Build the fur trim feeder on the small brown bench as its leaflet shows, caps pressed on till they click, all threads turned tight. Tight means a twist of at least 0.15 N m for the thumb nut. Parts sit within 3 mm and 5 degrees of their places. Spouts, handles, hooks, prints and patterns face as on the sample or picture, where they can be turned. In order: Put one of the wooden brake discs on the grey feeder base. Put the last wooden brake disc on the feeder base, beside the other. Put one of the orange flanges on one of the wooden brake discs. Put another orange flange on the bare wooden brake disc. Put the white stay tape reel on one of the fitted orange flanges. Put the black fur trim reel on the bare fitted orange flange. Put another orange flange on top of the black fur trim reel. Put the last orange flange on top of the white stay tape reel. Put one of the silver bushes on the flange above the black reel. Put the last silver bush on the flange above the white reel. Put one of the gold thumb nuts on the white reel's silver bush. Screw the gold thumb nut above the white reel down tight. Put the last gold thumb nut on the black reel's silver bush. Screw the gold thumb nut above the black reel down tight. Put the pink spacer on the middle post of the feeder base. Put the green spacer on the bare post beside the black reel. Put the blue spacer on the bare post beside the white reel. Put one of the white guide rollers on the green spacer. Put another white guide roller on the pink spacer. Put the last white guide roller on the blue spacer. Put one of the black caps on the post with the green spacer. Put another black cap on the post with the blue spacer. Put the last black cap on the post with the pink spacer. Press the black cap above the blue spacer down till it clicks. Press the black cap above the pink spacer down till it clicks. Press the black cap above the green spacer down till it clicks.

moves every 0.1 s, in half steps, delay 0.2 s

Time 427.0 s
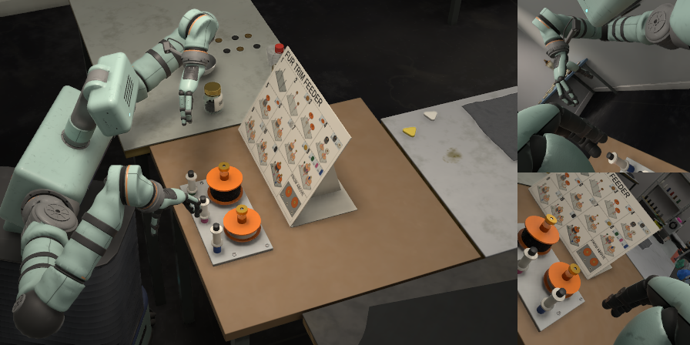C543 R456799537502600502581497558081t513490603i518587605m503589606e397795474 L458791618499599483508517598069t513502605i517418606m503422606e458791709

hold
Lm500498500
hold
hold
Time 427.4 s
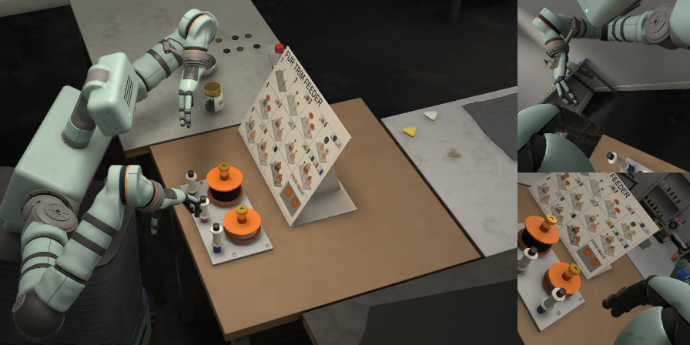C543 R456799537502600502581497558081t513490603i518587605m503589606e397795474 L458791618499599483508517598081t513510603i517411604m503411605e458791709

hold
hold
hold
hold
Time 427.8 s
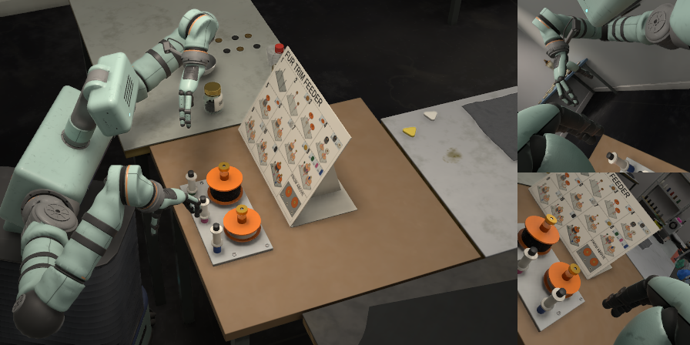C543 R456799537502600502581497558081t513490603i518587605m503589606e397795474 L458791618499599483508517598081t513510603i517411604m503410605e458791709

hold
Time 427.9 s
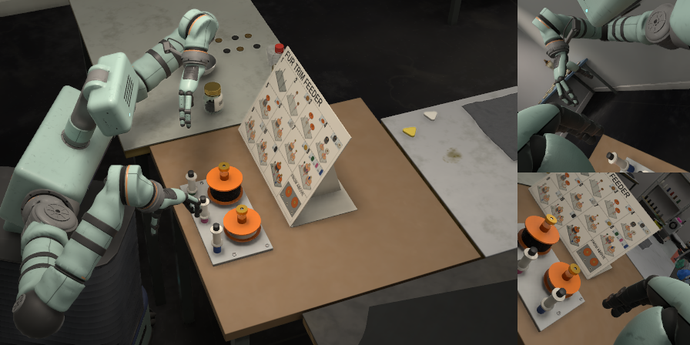C543 R456799537502600502581497558081t513490603i518587605m503589606e397795474 L458791618499599483508517598081t513510603i517411604m503410605e458791709

hold
hold
hold
hold
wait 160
done
